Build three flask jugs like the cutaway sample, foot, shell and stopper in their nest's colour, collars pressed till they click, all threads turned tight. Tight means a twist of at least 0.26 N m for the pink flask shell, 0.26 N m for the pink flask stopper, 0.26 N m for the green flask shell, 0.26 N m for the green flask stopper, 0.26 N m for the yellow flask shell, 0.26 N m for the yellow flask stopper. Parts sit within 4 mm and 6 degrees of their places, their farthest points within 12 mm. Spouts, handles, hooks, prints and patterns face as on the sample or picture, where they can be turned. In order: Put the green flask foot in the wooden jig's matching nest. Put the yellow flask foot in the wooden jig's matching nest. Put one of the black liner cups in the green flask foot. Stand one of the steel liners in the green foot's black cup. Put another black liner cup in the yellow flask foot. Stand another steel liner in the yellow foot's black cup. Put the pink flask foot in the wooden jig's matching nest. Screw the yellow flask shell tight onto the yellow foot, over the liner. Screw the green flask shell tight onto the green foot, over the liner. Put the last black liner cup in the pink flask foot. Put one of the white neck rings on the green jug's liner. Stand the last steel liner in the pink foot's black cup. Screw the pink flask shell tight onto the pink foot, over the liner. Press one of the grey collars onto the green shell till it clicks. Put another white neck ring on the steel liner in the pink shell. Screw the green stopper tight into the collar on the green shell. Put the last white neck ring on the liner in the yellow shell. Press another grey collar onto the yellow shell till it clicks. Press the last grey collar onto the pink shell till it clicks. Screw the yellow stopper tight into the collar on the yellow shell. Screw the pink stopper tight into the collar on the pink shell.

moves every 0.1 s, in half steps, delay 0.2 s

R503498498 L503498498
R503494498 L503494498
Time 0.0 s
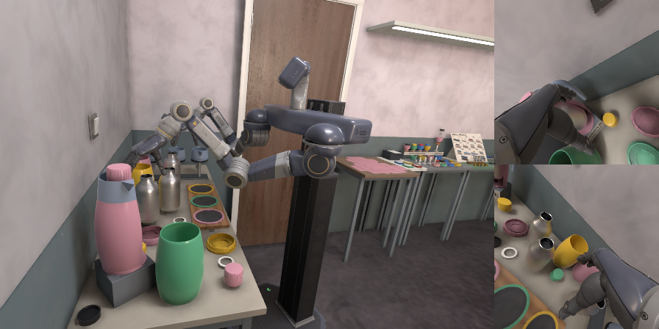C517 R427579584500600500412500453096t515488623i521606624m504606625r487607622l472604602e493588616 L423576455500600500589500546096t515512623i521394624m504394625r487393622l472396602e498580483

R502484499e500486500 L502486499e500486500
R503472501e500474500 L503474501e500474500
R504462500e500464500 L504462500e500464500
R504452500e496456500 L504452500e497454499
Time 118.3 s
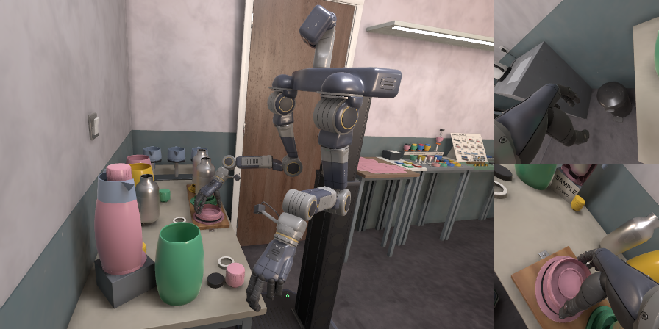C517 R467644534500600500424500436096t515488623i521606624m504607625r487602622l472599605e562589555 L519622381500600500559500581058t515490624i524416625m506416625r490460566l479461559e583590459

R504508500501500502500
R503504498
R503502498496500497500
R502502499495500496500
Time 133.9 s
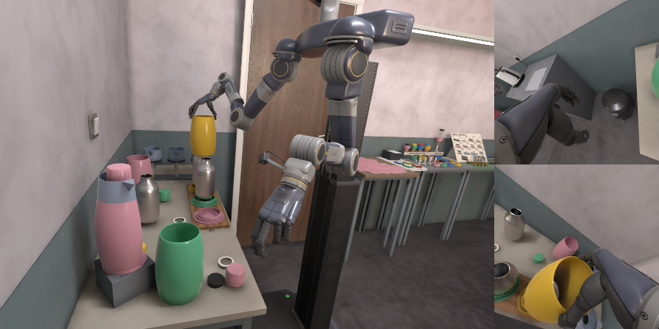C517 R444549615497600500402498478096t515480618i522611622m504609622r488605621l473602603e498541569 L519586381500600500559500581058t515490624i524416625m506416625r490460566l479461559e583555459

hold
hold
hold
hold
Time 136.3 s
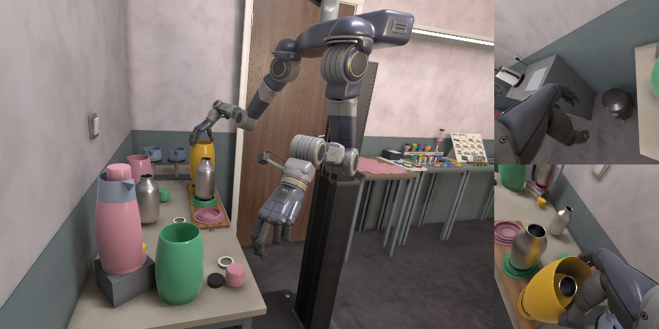C517 R444587615495600497434495425096t515480618i522611622m504609622r488605621l473602603e503542576 L519586381500600500559500581058t515490624i524416625m506416625r490460566l479461559e583555459

R502510499500492500500
R503502498
R503498498
hold
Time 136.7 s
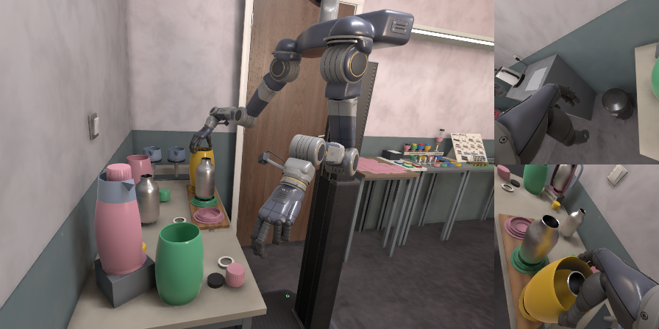C517 R444595615495600497444494417096t515480618i522611622m504609622r488605621l473602603e502539580 L519586381500600500559500581058t515490624i524416625m506416625r490460566l479461559e583555459

hold
hold
R495498491503500498500
R488500484508500498500
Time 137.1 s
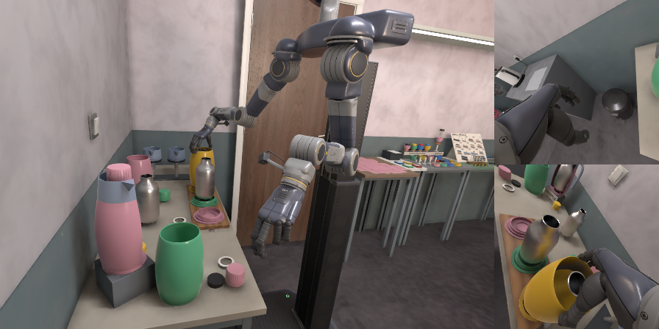C517 R445595615495600497445494417096t515480618i522611622m504609622r488605621l473602603e502539580 L519586381500600500559500581058t515490624i524416625m506416625r490460566l479461559e583555459

R491504484508500498500
R496508489505500497500
R499508494
R502506499
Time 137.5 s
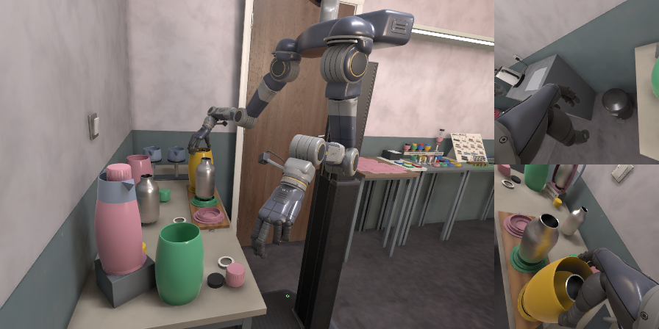C517 R443596613496600501445499417096t515480618i522611622m504609622r488605621l473602603e502540578 L519586381500600500559500581058t515490624i524416625m506416625r490460566l479461559e583555459

R506502506
R509498511498500501500
R512498514495500503500
R512500514492500507500
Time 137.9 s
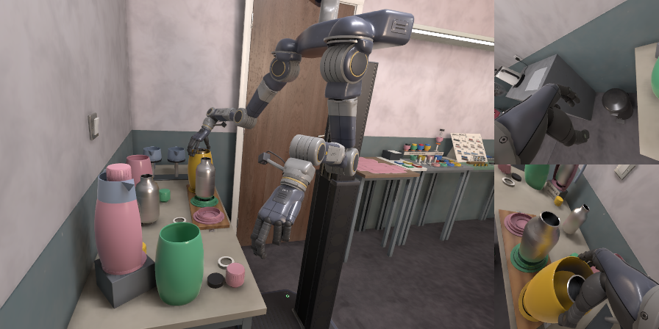C517 R443597613497600502445500417096t515480618i522611622m504609622r488605621l473602603e502540578 L519586381500600500559500581058t515490624i524416625m506416625r490460566l479461559e583555459

R508504507
R505506502498500501500
R502506499
R502504499
